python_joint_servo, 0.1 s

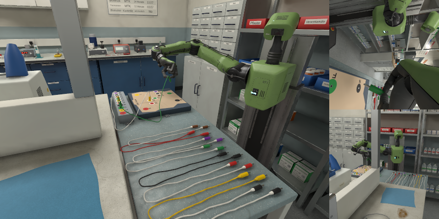R joints -13 114 77 92 24, 441 -387 137, 56 52 -64, -58 80 14, 0, tips 18 37 106, 19 53 108, 7 45 63, -10 44 56. Torso joints 466. Base. Camera 1073 334 411, -57 -69 -45, -77 63 1
arm.servo_j([-0.232, 1.981, 1.339, 1.603, 0.421])
arm.gripper.move(0.000)
arm.move_thumb(0.018, 0.037, 0.106)
arm.move_index(0.019, 0.053, 0.108)
arm.move_middle(0.007, 0.045, 0.063)
arm.move_ring(-0.010, 0.044, 0.056)
torso.move(0.466)
base.move(0.000, 0.000, 0.000)

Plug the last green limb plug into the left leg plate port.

arm.servo_j([-0.262, 1.940, 1.331, 1.625, 0.259])
arm.move_thumb(0.019, 0.044, 0.103)
arm.move_index(0.020, 0.047, 0.105)
